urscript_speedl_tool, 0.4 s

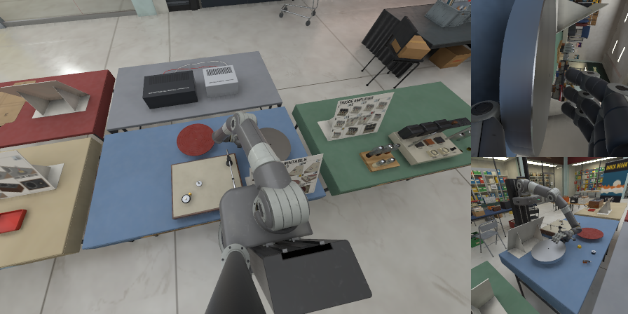R 163 944 595, 98 20 -6, 20 -98 -1, 43, tips 0 -34 176, 30 31 178, 0 32 178, -30 32 178. Base. Head -10 63. Camera 1027, 0 89 45, 100 0 0

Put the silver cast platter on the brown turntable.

speedl(in_tool([0.000, 0.027, 0.050, -0.17, 0.00, 0.01]), a=5)
rq_move(186)
set_thumb([0.000, 0.003, -0.001])
set_index([0.000, 0.000, 0.000])
set_middle([0.000, 0.000, 0.000])
set_ring([0.000, 0.000, 0.000])
set_base([0.000, 0.000, 0.000])
set_head([0.00, 0.00])
